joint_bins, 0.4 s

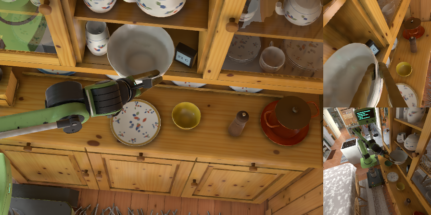R joints -20 -3 95 33 48 -20, 683 355 470, 48 60 -64, 55 -77 -32, 3. Torso joints 315. Camera 687 -266 1727, 2 38 -92, 100 8 5

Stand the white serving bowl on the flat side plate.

154 123 153 142 141 106 0 128
